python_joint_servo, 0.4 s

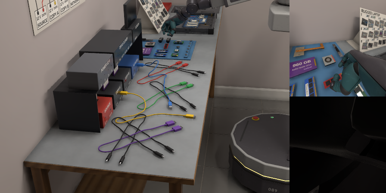R joints -13 74 51 -17 -33 66, 690 145 72, 22 40 -89, 84 -54 -4, 9, tips 17 28 104, 18 67 105, 7 37 86, -8 31 78, -18 32 70. Torso joints 697. Base. Camera -89 2113 777, 38 -80 -46, -91 -41 -4
arm.servo_j([-0.223, 1.285, 0.051, -0.288, -0.572, 1.155])
arm.gripper.move(0.009)
arm.move_thumb(0.017, 0.028, 0.104)
arm.move_index(0.018, 0.067, 0.105)
arm.move_middle(0.007, 0.037, 0.086)
arm.move_ring(-0.008, 0.031, 0.078)
arm.move_little(-0.018, 0.032, 0.070)
torso.move(0.697)
base.move(0.000, 0.000, 0.000)

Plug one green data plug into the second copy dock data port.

arm.servo_j([-0.256, 1.279, 0.043, 0.067, -0.550, 0.642])
arm.move_ring(-0.008, 0.031, 0.077)
